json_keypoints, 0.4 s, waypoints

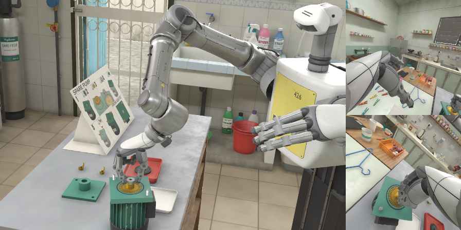R 630 9 176, 0 0 -100, 93 -36 0, 20, tips 15 31 134, 26 66 136, 7 66 136, -11 43 71. L 434 415 489, 53 -58 -62, -84 -43 -32, 104, tips 9 10 133, 25 -112 135, 7 -113 135, -11 -113 131. Base. Camera 855 1054 818, -29 -88 -38, -96 29 6
{"right": {"points": [629.8, 8.6, 296.3, 611.2, 16.1, 176.3, 648.2, 2.0, 176.3], "thumb": [15.2, 30.5, 134.5], "index": [26.2, 66.4, 136.1], "middle": [6.5, 66.4, 136.0], "ring": [-10.7, 43.4, 70.8]}, "left": {"points": [370.4, 484.2, 563.9, 381.7, 388.8, 469.1, 486.2, 441.5, 509.2], "thumb": [8.8, 9.9, 133.1], "index": [24.9, -112.5, 134.8], "middle": [6.5, -112.5, 135.3], "ring": [-11.4, -113.2, 131.3]}, "base": [0.0, 0.0, 0.000]}

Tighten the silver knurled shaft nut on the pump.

{"right": {"points": [630.6, 9.5, 296.0, 624.1, 18.6, 176.0, 636.1, -0.3, 176.0], "thumb": [17.4, 52.9, 128.7], "index": [23.9, 57.1, 132.7], "middle": [6.5, 58.6, 132.3], "ring": [-10.7, 43.4, 67.8]}, "left": {"points": [370.1, 484.6, 563.9, 381.4, 389.1, 469.1, 485.9, 441.8, 509.2]}, "base": [0.1, 0.0, 0.000]}
